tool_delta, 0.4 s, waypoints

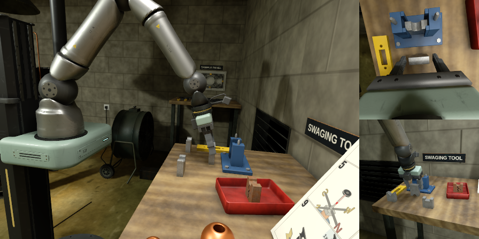R 124 223 651, 32 94 -5, -16 0 -99, 71. Camera 278, 1 20 98, 100 -5 0

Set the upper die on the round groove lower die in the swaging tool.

R500500500500500499469
